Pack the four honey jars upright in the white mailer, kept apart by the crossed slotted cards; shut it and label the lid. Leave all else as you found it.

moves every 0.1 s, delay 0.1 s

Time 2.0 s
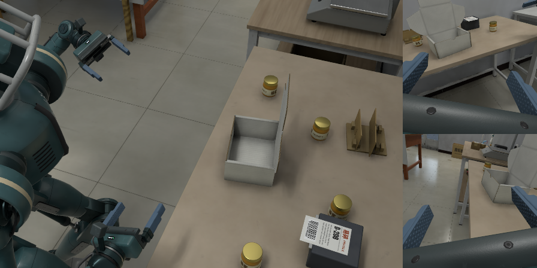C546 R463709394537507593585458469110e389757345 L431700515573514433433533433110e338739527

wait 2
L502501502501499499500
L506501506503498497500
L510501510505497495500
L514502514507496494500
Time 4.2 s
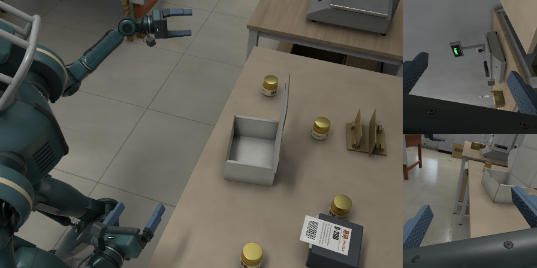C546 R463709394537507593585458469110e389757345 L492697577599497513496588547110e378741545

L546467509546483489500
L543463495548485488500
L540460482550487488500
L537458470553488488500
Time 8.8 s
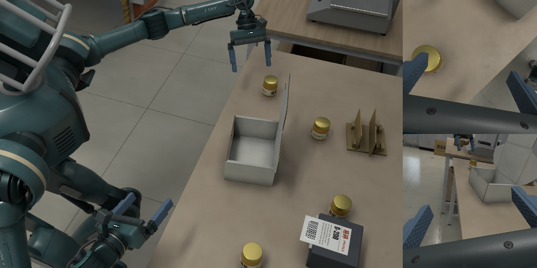C546 R469709400550507586580458457110e388757362 L543717535515584447404500473110e463688557

B525537458
B526538457
B527539456
B527540455
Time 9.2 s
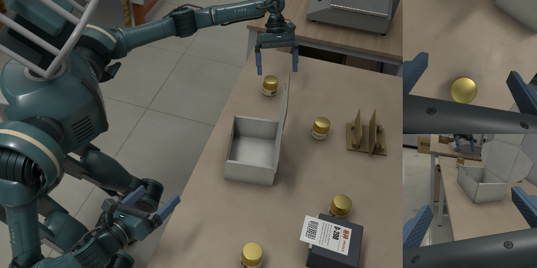C546 R474709404560507579574458447110e390757376 L564717529508584446401500484110e487688560

B527539456
B526539457
B525538457
B524536458
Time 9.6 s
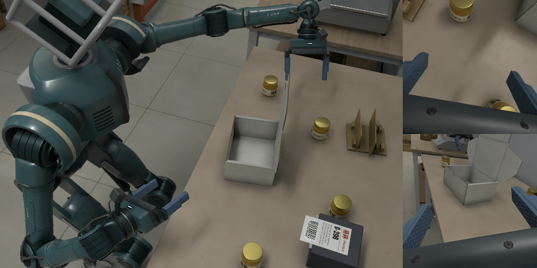C546 R481709408571507570566458437110e394757394 L589717519500584445400500499110e519688560

B524534461
B522533464
B520531466
B518528468
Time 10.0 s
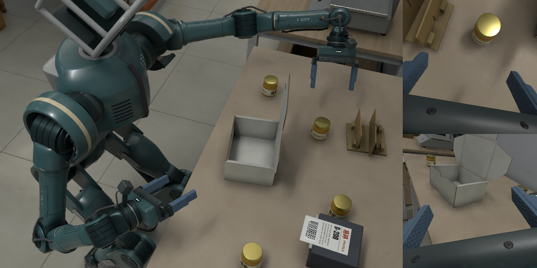C546 R486709410578507562559458431110e398757403 L604717509495584446400500509110e536688558

B517525472
B515522476
B512518480
B509515483
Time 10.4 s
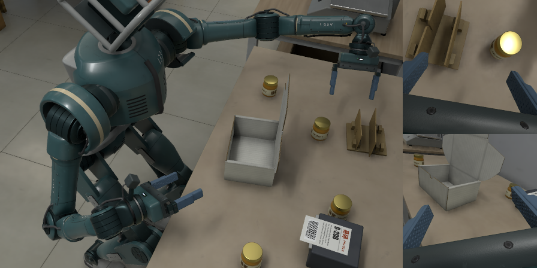C546 R491709411583507555553458426110e403757414 L618717500490584446402500518110e556688554

B507511488
B504507492
hold
hold
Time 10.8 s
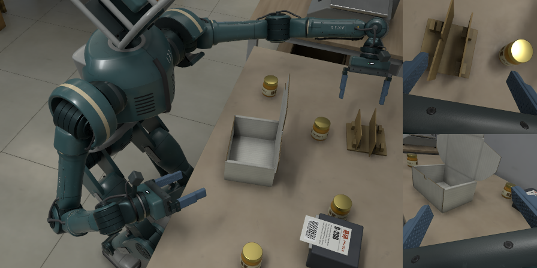C546 R493709412585507552550458424110e404757416 L622717496488584447402500521110e561688553

hold
hold
L500503498500500500460
L501506496500500500460
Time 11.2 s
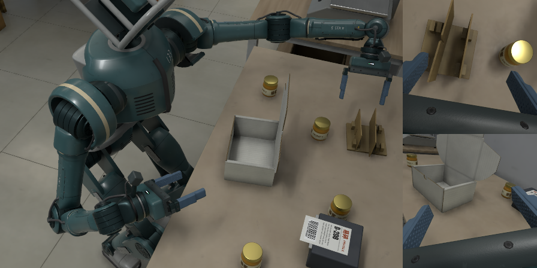C546 R493709412585507552550458424110e404757416 L622717496488584446402500521108e561688553

L501508494500500500460
L501508494500500500460
L501508495500500500460
L501508495500500500460
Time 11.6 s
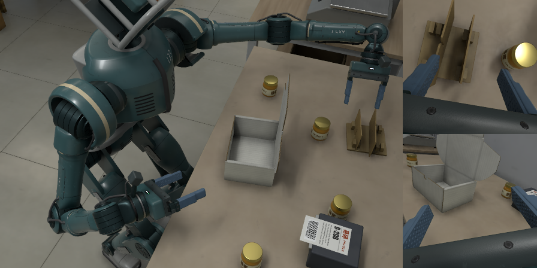C546 R493709412585507552550458424110e404757416 L623721493488584447402500521072e561690551

L501508494500500500460
L501508494500500500461
L501508495
L501509496
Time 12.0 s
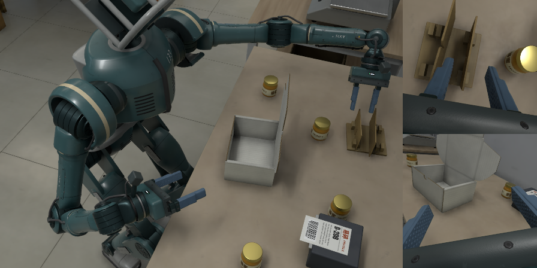C546 R493709412585507552550458424110e404757416 L623724491488584447402500521036e561691549

L500511495
L500514495
L500516496
L500516497500499500500
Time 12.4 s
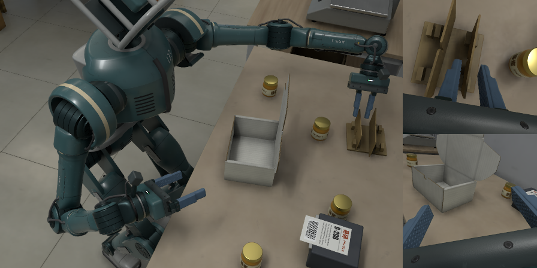C546 R493709412585507552550458424110e404757416 L623729489488584447402500521024e561693548

L499510498
L500504499
hold
hold
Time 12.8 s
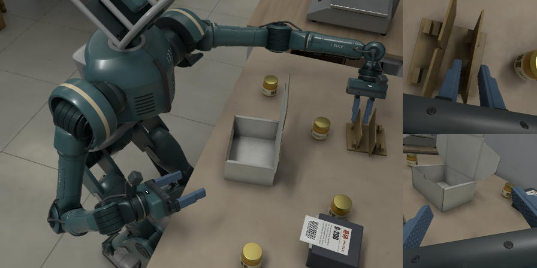C546 R493709412585507552550458424110e404757416 L623732489489584446402500520024e561695549

hold
L499500500500500500476
hold
L500500500
hold
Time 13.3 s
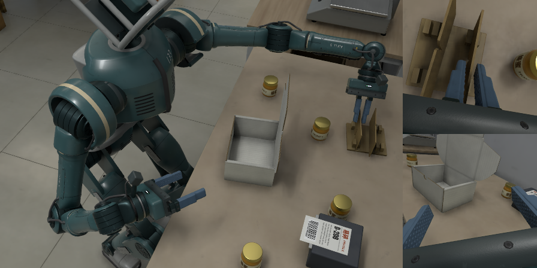C546 R493709412585507552550458424110e404757416 L623732489489584446402500520005e561695549

hold
hold
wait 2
L500491500
L500482500
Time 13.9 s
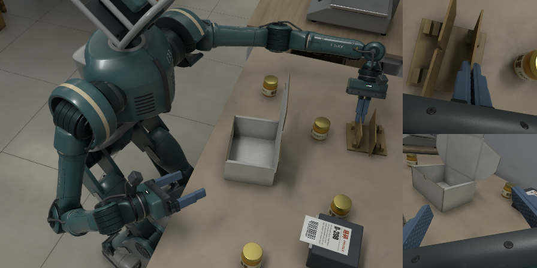C546 R493709412585507552550458424110e404757416 L623732489489584446402500520002e561695549

L500472500500499499500
L500468499501497499500
L501469498501492500500
L502474497500487500500
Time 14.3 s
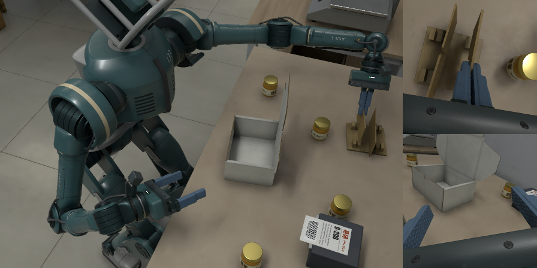C546 R493709412585507552550458424110e404757416 L623720488491584447401501517002e561689549

L503481497499483500500
L504486497499482500500
L504493496500482500500
L504498496500482500500
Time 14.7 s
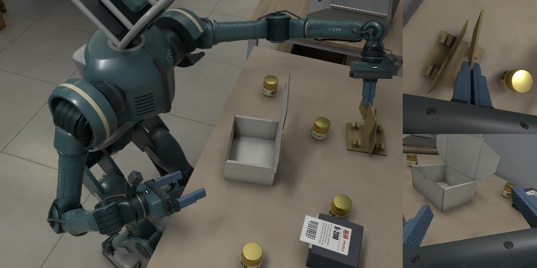C546 R493709412585507552550458424110e404757416 L624713487502584445400500497002e561688554

L503500497500481500500
L503500497500481500500
L503500497500481500500
L504501497500482500500
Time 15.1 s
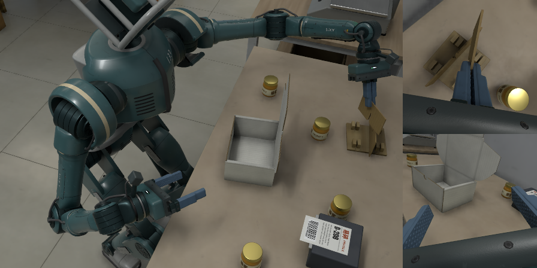C546 R493709412585507552550458424110e404757416 L626713486518584449406500467002e559689559

L504501498500482500500
L503500499500482500500
L503499498500481500500
L503500498500481500500
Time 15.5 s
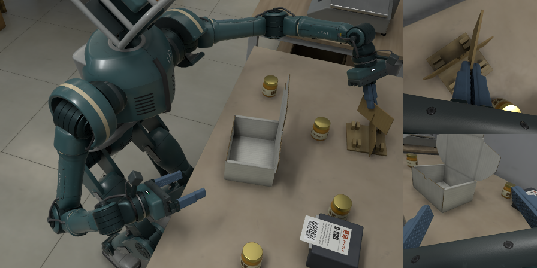C546 R493709412585507552550458424110e404757416 L627713485529584454416500446002e559689560

L503501497500481500500
L503500498500482500500
L502500498500482500500
L502500499500482500500
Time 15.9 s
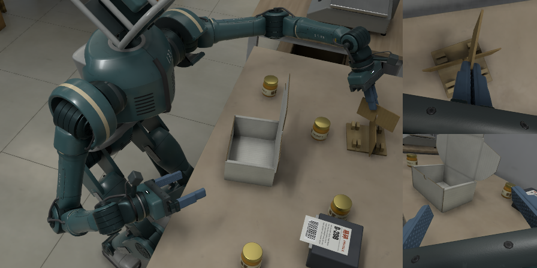C546 R493709412585507552550458424110e404757416 L628713484542584465435500424002e559688559

L502501499500481500500
L502501499500481500500
L501500498500482499500
L502500499500484499500
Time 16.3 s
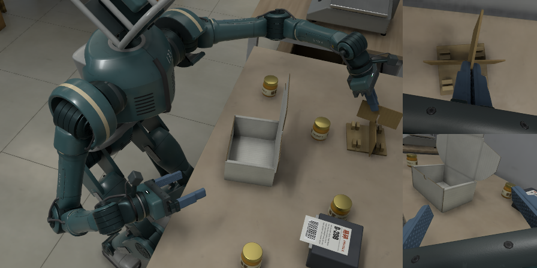C546 R493709412585507552550458424110e404757416 L629713483549584475455500411002e560688556

L501500499500488500500
L501501500500492501500
L500500500500496500500
hold
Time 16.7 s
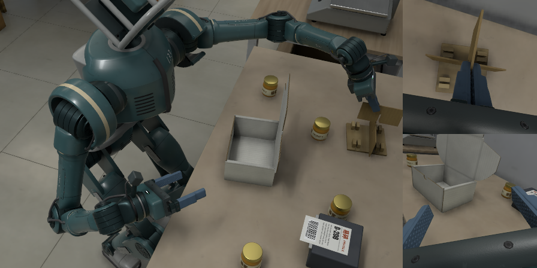C546 R493709412585507552550458424110e404757416 L629713483553584485472500404002e561687552

L500500500500500500500
hold
L500501500
L500507500
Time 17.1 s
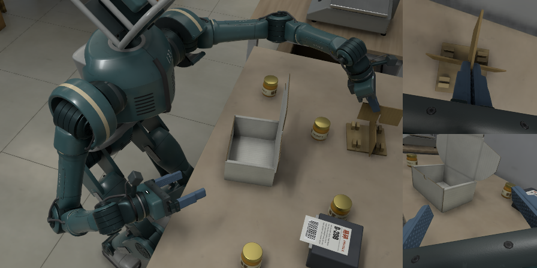C546 R493709412585507552550458424110e404757416 L629713483553584485473500404002e561687552

L500514501
L500521501500501500500
L499523500
L499522500
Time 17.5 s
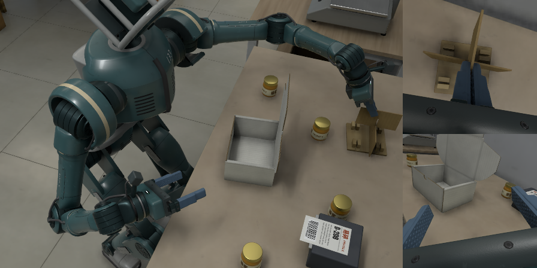C546 R493709412585507552550458424110e404757416 L629719483554583484472500404002e561690554

L499525501
L500525500
L500524500
L500523501
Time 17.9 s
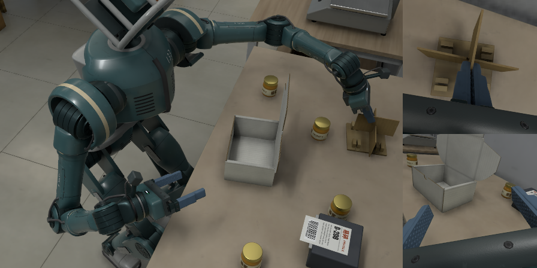C546 R493709412585507552550458424110e404757416 L629726483554582484472500404002e560693555

L500524501
L500529501
L501523500
L500516500
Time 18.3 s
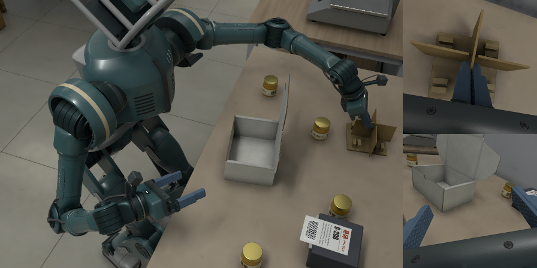C546 R493709412585507552550458424110e404757416 L629732483554583484472500404002e560695555

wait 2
L500503500
L500495500
L500484500500500502500
L500474500e502485498
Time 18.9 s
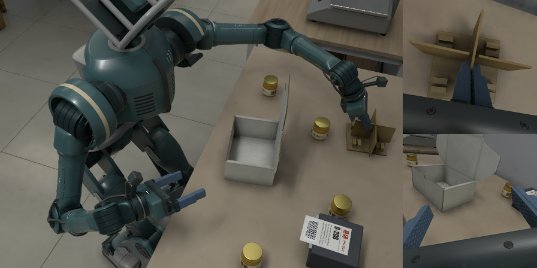C546 R493709412585507552550458424110e404757416 L629731483553584485472500404002e560694554

L500474500e501486499
L500480501
L500489500
hold
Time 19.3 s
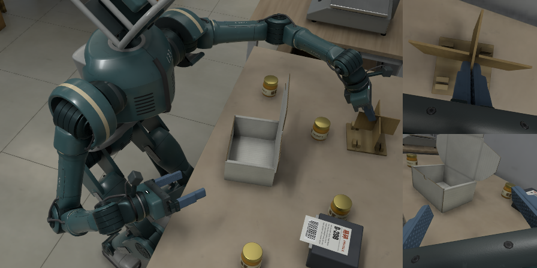C546 R493709412585507552550458424110e404757416 L629722483552584484472499404002e560690554

hold
hold
R506501496500501502462 L500493500
R514501491500503505500 L499485501
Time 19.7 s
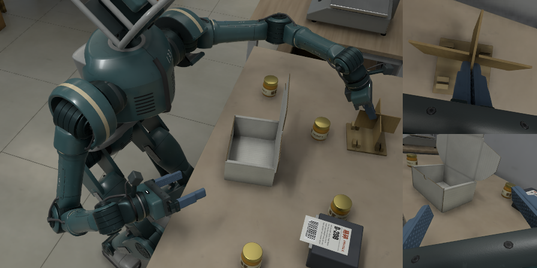C546 R494709411585508552550459424110e404757416 L629720483552584484472499404002e561689554

R524502483500505509500 L492477505
R532504478501506512500 L483476512
R538504474501508514500 L472482520500501500500
R540504472501509515500e529482465 L464493525500502500500
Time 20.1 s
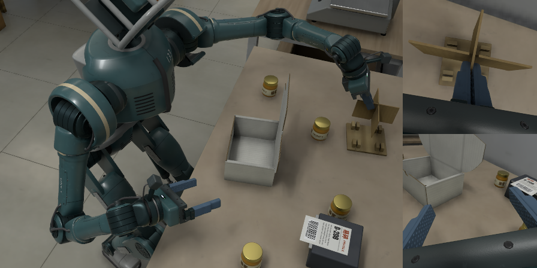C546 R504710404586518547550466421099e409753406 L624712486553584484472499404002e560687556

R541504471500509515500 L460500528500502500500
R542505471500509515500 L459502528500502501500
R541505471501509515500 L462501526
R541505471501509516500 L466501523501501501500
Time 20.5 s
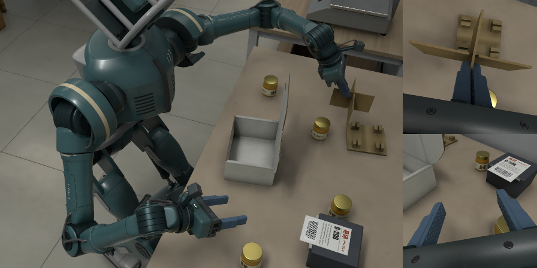C546 R523712391585539535546478414072e425742390 L606711499553583482469499405002e552687576

R540504471501509516500e541473482 L474501517501501501500
R540504471500509515500e543473487 L483501511
R540504472500509515500e543471490 L492501506
R540504472500509515500e544467493
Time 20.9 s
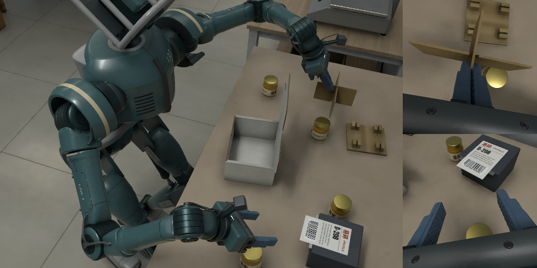C546 R540714379578557526538489408072e443730384 L598711504552584483468500405002e548687582

R540504472501510516500
R539504472501509516500
R537503474500508514500
R533503477500507513500
